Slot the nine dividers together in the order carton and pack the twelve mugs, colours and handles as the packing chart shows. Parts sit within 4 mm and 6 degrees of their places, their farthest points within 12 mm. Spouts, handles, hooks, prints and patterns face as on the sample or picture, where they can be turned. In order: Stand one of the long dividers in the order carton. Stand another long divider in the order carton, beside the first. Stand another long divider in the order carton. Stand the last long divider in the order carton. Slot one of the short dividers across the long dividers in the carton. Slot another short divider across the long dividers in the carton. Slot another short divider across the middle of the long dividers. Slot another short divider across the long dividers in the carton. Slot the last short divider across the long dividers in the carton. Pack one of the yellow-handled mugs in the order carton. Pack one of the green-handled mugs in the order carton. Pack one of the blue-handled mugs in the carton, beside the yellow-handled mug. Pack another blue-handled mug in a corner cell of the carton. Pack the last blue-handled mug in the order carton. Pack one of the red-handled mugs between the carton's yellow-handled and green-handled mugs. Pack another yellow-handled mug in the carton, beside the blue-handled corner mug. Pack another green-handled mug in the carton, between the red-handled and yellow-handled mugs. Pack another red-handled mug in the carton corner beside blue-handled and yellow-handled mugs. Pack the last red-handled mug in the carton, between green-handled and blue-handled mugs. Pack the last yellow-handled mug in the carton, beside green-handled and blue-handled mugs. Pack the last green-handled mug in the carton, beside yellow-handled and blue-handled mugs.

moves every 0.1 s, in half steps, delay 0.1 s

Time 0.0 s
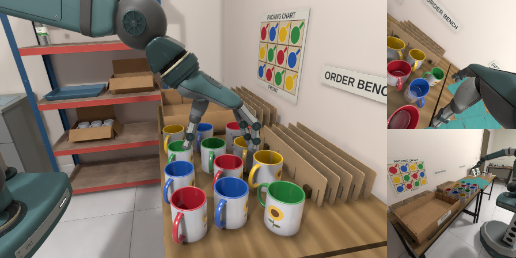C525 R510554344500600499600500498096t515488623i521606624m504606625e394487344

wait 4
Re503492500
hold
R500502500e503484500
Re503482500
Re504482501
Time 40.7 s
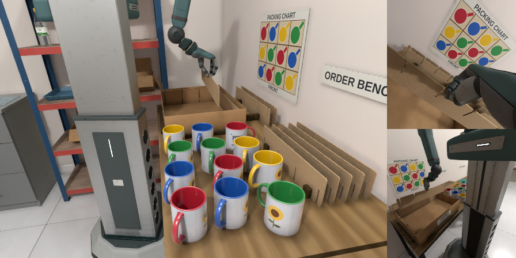C525 R518558526515599507599485500000t514541623i521552626m504554625e496424518

R525498406496520499500
R520498405496520499500
R514498414494518501500
R510498426496514499500
R505498449497510500500
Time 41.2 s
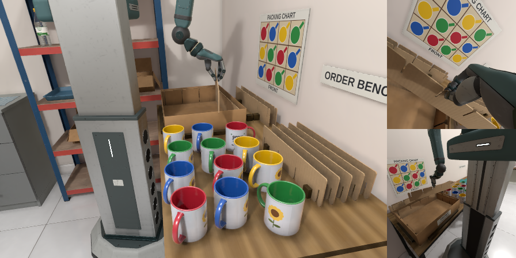C525 R524558503516599500597484484000t514541623i521552626m504554625e495423501

R502500474t506534481m501488493
R501500488498502499500
hold
hold
hold
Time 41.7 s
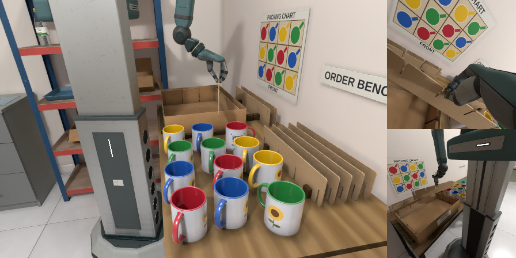C525 R525558498516599498597484481000t515541623i521552626m507554624e495423499

B496500503
B485500513
B471499527
B457498539
B448498545
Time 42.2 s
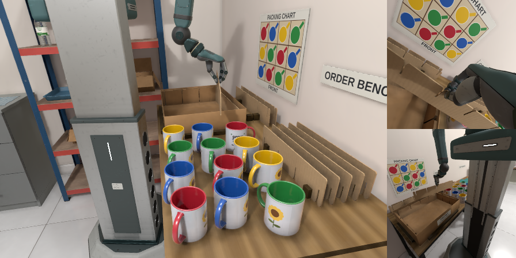C525 R524558495517599499598483488000t515541623i521552626m507554624e494423493

R500500500 B444498547
R500500503 B446498548
B452498544
B463499533
B477499520
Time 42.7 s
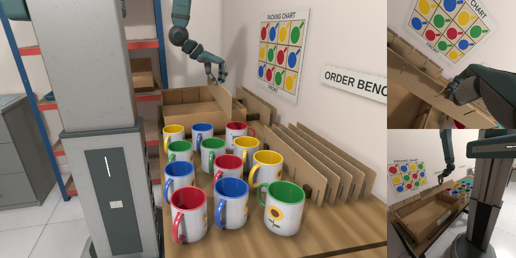C525 R522558486516599502599483503000t515541623i521552626m507554624e493423482

B494500507
R499500504 B510500501
B525500500
B538500503
B549500505
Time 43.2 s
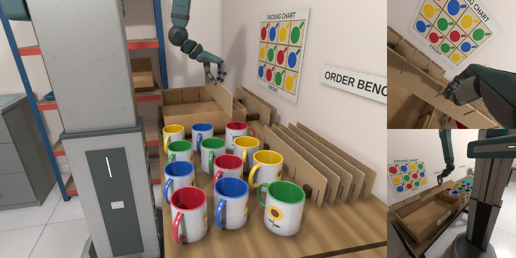C525 R521558491516599503598484505000t515541623i521552626m507554624e492423484

B556500506
Rt506534481i497475487m498487493 B559500506
B557500505
B551500505
Rt507534481m502488494 B542500504
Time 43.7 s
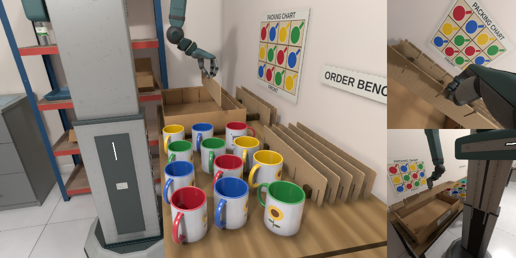C525 R516558524516599503598483507000t514541623i521552626m503554624e487423514

B530500503
B516500502
hold
Rm499487492
hold
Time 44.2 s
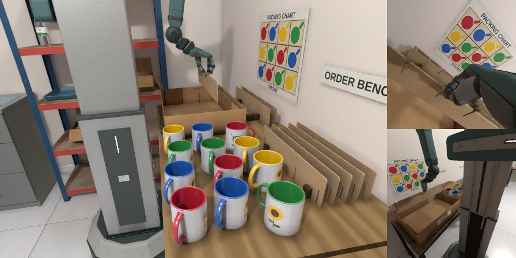C525 R514558536516599503598483508000t515541623i522552626m506554625e485423529

hold
R499502504m501489494 B500500500
R499516504502500501500
R499526504
R499520504
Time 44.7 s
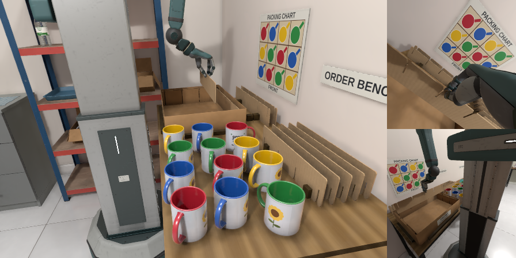C525 R514561536516599504598484508000t515541623i521552626m504554624e486426529

hold
hold
hold
R499494504497496500500
R501488508493492500500
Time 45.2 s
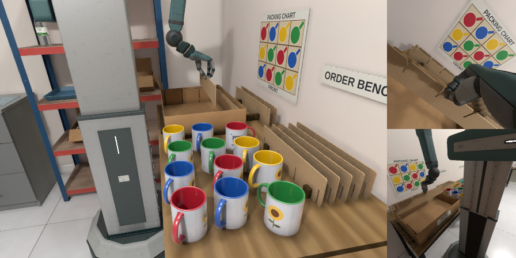C525 R513561537516599503598484509000t515541623i521552626m504554624e486426530

hold
R499496502498498499500
hold
hold
R502510501
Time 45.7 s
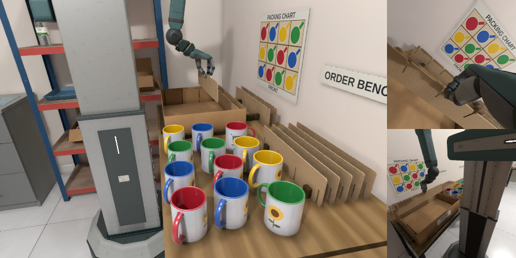C525 R513560537516599501598484512000t515541623i521552626m504554624e485425530

R502520501500498500500
R500522500
R500522500500500500500
R500530500t505534481i497474486
R500538500
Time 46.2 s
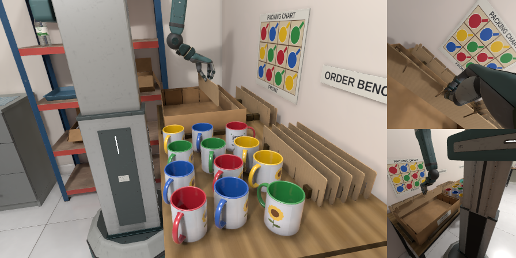C525 R514567537516599501598484513000t515541623i521552626m504554624e487432530

R500538500
R500532500
R499518494503504500500
R499506492506508499500
R499500494
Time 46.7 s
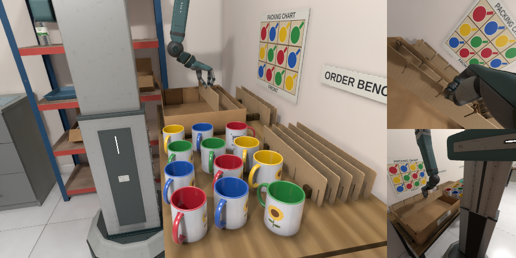C525 R514574537516599503598483510000t514541623i521552626m504554624e488439530

hold
hold
R498502499504504498500
R498508496507506498500
R500512497
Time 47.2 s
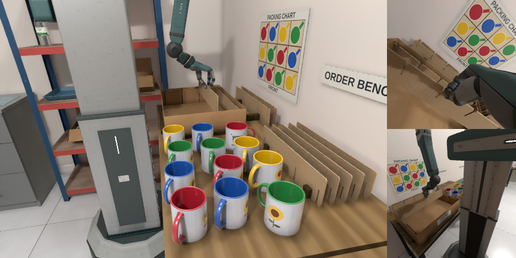C525 R513574536517598505598482507000t514541623i521552626m504554624e488439529

R500518500m501487493
R500528500500500500500
R498540499
R501546498
R501548498
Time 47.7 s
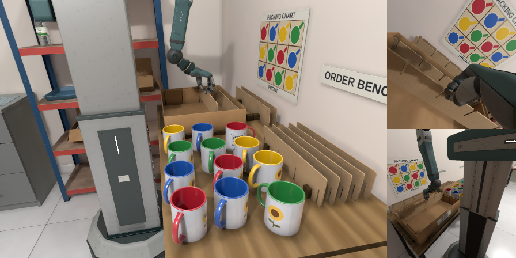C525 R513582536518598505598482506000t513541623i521552626m501554624e489447529

R498544499
R498538499
R500526497
R500512497
hold
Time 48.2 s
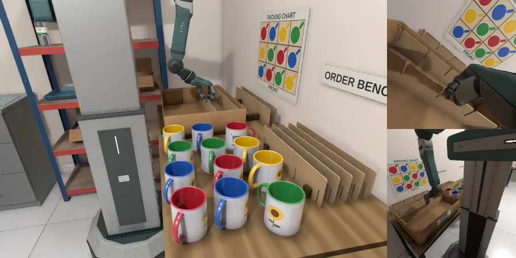C525 R513592536518598505598482506000t513541623i521551626m501554624e488458529

hold
Rt505526487i498481491m504489494
Rt501509497i499493498m501497499
Rt500499500i500501500m499501500
Rt499497500i500503500m498503500
Rt500496500i500505500m498505500
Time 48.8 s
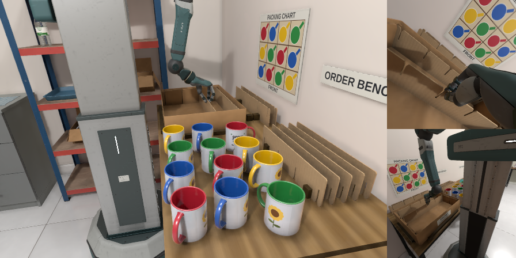C525 R514592536518598505598482506001t513538624i521552626m501555625e488458529

R500502500t501493500i500508498m500508500
Rt502493500i500514498m502505500
Rt502496500i500511498m503502500
Rt501499500i500505500
Ri500499501
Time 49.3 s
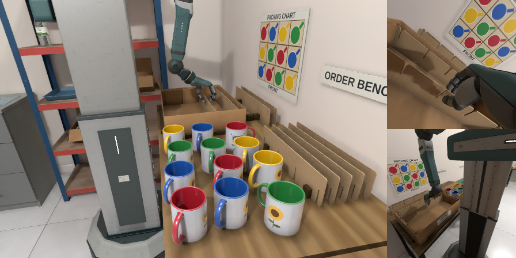C525 R514592536518598505598482506017t515531624i521564624m503562625e488458529

Rt500501501i500497501
hold
hold
Rm501500501
hold
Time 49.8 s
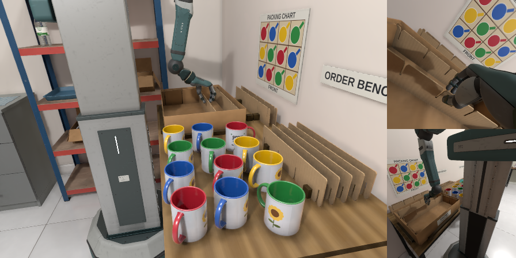C525 R514592536518598505598482506014t515532625i521561626m504562625e488458529

hold
hold
R500486500
R500466500t500498500i500502500m500502500
R503442500
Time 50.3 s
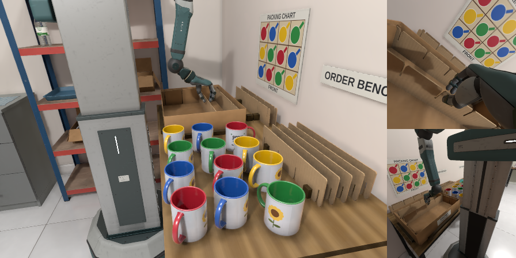C525 R514588536518598505598482506015t515532625i521562626m504562626e488455529

R507428500
R529442504
R554468508500500503500
R583484512499498504500
R604492515498498506500
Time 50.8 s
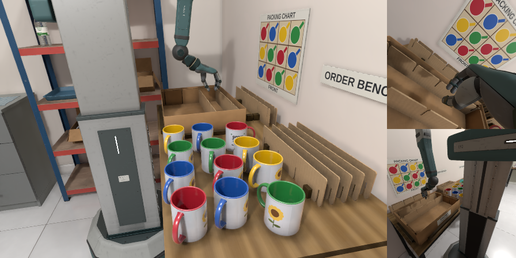C525 R522577537516599505598483506018t515530625i521563626m504564626e488442529

R612492516498498506500
R611492515498498506500
R602492513498498503500
R588494513499498502500
R558496508499498502500
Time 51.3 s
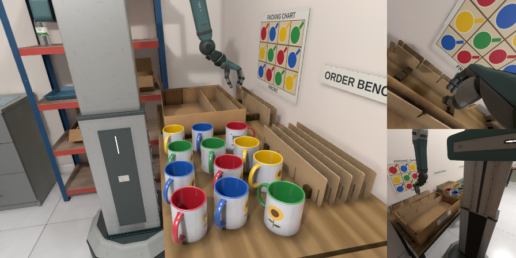C525 R551575542511599504599488508018t515530625i521563626m504564626e488442530

R529498504
R512498501
R503498500
hold
hold
B496500503
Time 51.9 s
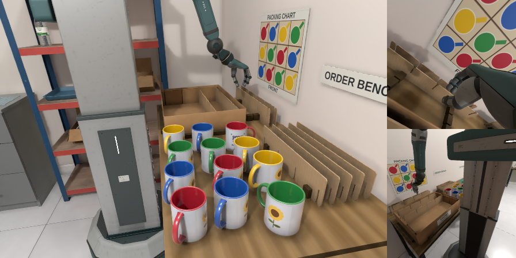C525 R557574543511599503599489509018t515530625i521563626m504564626e488444530

B488500511
B481500518
B484500516
hold
hold
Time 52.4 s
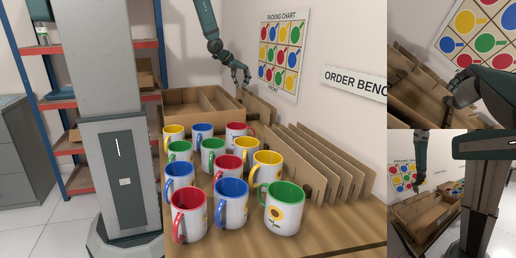C525 R557574542511599504599489513018t515530625i521563626m504564626e489444528

hold
hold
hold
hold
hold
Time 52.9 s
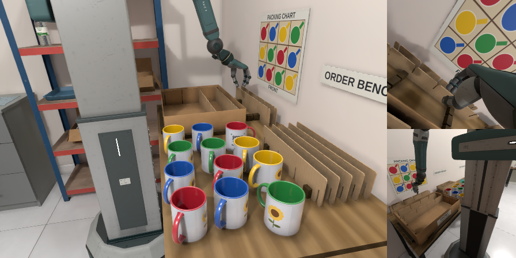C525 R557574542511599504599489513018t515530625i521563626m504564626e489444528

R512506504499500502500
R529512504498498506500
R556526512497496510500
R574534518495496514500
R562528514496496512500
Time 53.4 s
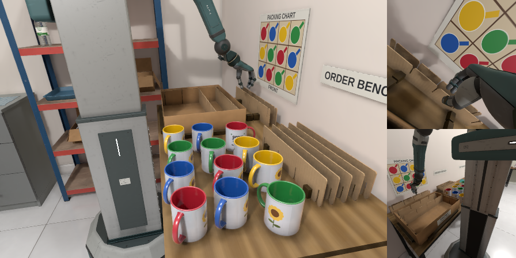C525 R565579545505600502599495515018t515530625i521563626m504564626e489451528

R538514509498498506500
R516506502
hold
R500500500
hold
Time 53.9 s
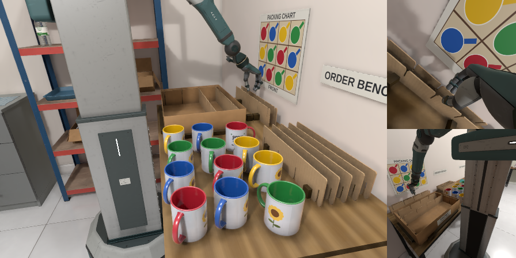C525 R572582546500600500599500516018t515530625i521563626m504564626e487463528

R500502500
R500518500
R502534501
R500542500
R500540500
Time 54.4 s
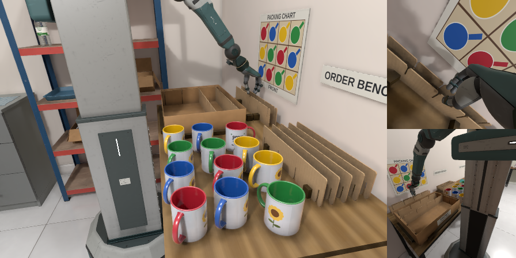C525 R573587546500600500599500516018t515530625i521563626m504564626e486468528

R498532499
R498522499
hold
Rt500507500i500494500m500495500
R497510500
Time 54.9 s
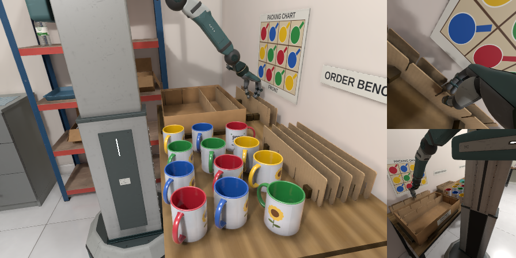C525 R573592546502600500599498516018t515530625i521563626m504563625e484477528

Ri500493499
Rt500506500i500493500m500497501
Rt500506500i500494500m500496501
Rt500504500i500494500
Rt500501499m500494499
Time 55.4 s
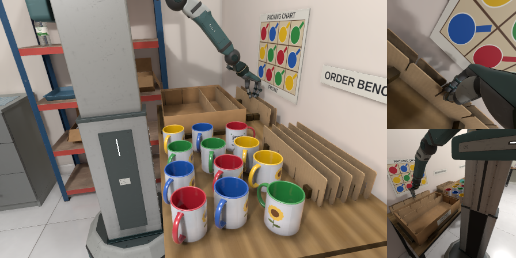C525 R573592546502600500599498516001t515539625i521554626m505556626e484477528

Rt501509497i500493497m500498498
Rt503524490i499485493m500494496
Rt505537481i498478488m500491495
Rt505539478i497474486m500489494
Rt505538479
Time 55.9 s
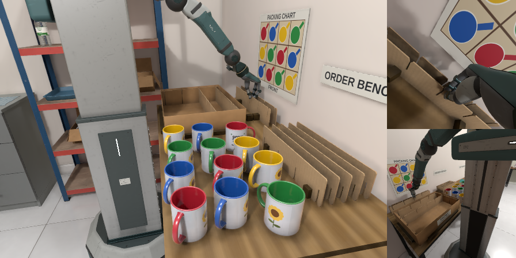C525 R573592546501600500599499516000t515541624i522552626m504553625e484477527

R497498500
R498488499t506537479
R500464500i498473485
R500436500
R500416500
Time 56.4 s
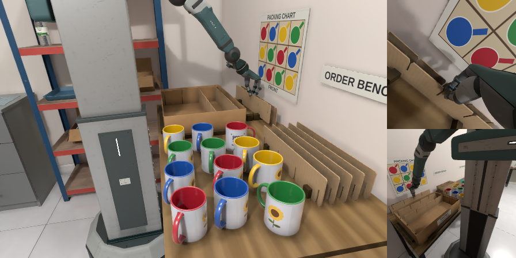C525 R573587546501600500599499516000t514541624i521553626m503553624e485472528

R500406500
R500410500
R497420500
R488442499
R475468497
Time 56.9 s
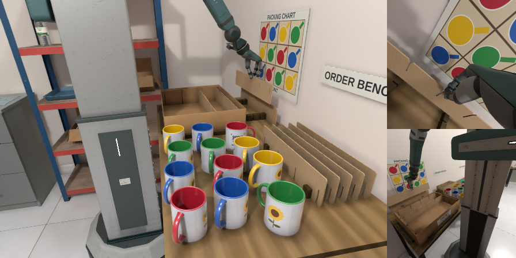C525 R572563546501600500599499516000t514541624i521552626m503553624e488442528

R448488494
R420498490
R402500487
R394500486500500500500
R391502486501500498500
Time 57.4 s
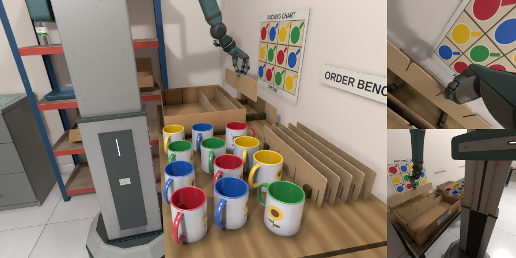C525 R550562543501600501599498516000t514541624i521552626m503553624e486429528

R389502485
R390502483500498500500
R392502485
R392502485500500500500
R392502485
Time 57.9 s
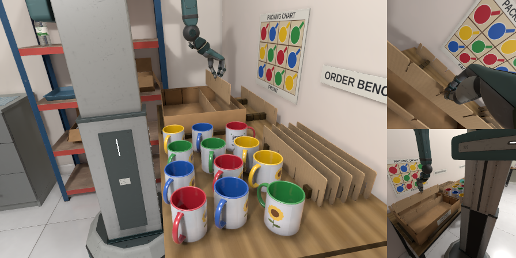C525 R520562538503600501599497517000t514541624i521552626m503553624e484422528

R391502482500500500500
R391502482
R397502484500500500500
R411502486
R438502489500502500500
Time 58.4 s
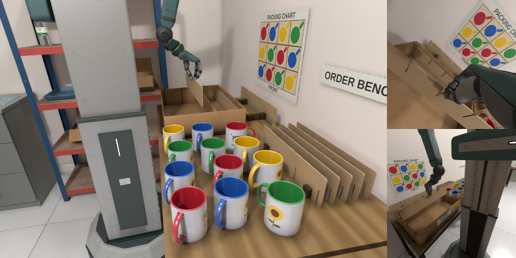C525 R494562534504600501599496517000t514541624i521552626m503553624e485424528

R465502494
R484500498500500500500
R496500499
hold
hold
R502510501501502498500
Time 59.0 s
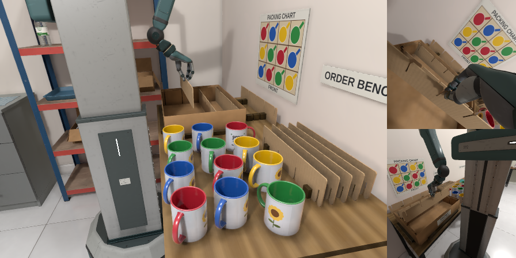C525 R487562532504600501599496516000t514541624i521552626m503553624e486427528

R500520503
R500524503501502498500
R502526501
R500528500500500500500t505536480i498472485
R500528500
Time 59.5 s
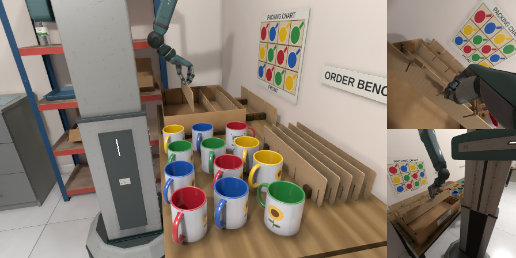C525 R488568533505600502599494515000t514541624i521552626m503553624e487435529

R500522500
R501512498501502498500
hold
hold
hold
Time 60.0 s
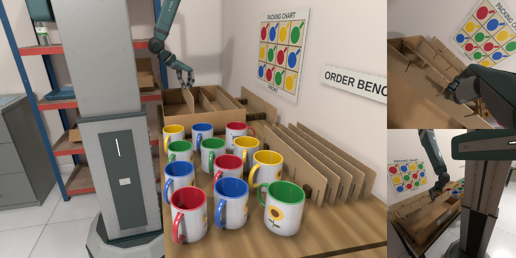C525 R488572532506600503599494514000t514541624i521552626m503553624e488439528

R500504500502502501500
R498508499503504502500
R498512499
R500518500
R500532500
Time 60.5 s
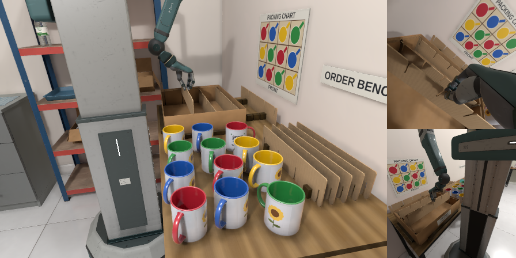C525 R488575532505600504599495512000t514541624i521552626m503553624e488441528

R500542500
R498548499
R498550499
R500546500
R500540500
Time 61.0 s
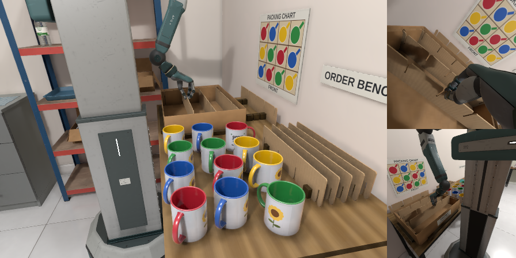C525 R488588532505600504599495512000t514541624i521552626m503553624e488454528

R500526500i498472484m502489495
R500512500
R500504500
hold
hold
Rt502520492i499485493m501495497
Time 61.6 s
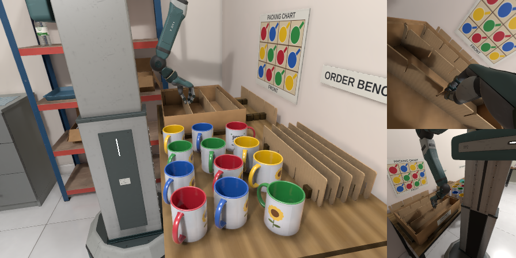C525 R488591532505600504599495512000t514541624i521552626m504554625e488458528

Rt499500500i500499500m500499500
Rt500498500i500502500m500502500
Rt500496500i499504500m499504500
Rt500492499i500510499m500509500
Rt501492499i500510499m500509500
Rt501495499i500506499m500504500
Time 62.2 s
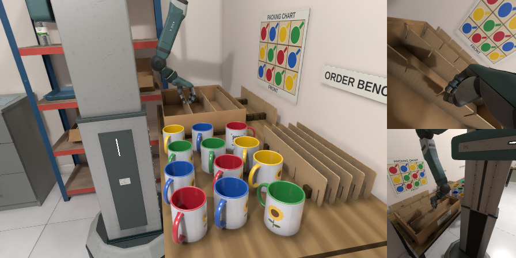C525 R488591532505600504599495512013t514533624i521561625m504562625e488458528

Rt501499500i500501500
Rm500498500
hold
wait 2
R500488500
R500474500t500498500i500502500m500502500
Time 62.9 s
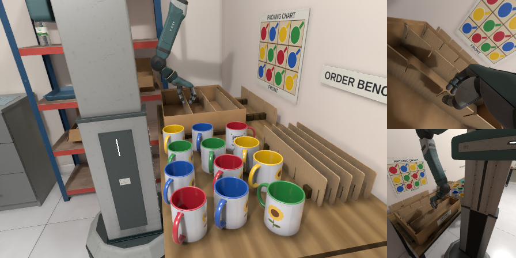C525 R488591532505600504599495512014t515532624i521562625m504561625e488458528

R499450502
R498432506500498500500
R500440527499492502500
R499460552499484504500
R494476572499478504500
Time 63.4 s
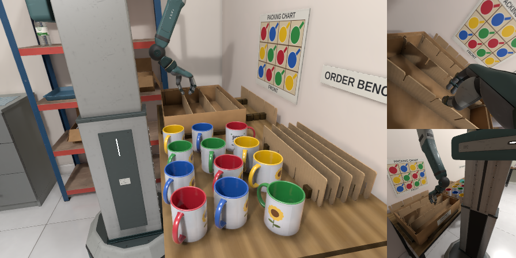C525 R487577536504600504598496517018t515530624i521564625m504563625e487442534

R489486582499474504500
R491492563499480504500
R494496538500490503500
hold
R498500506
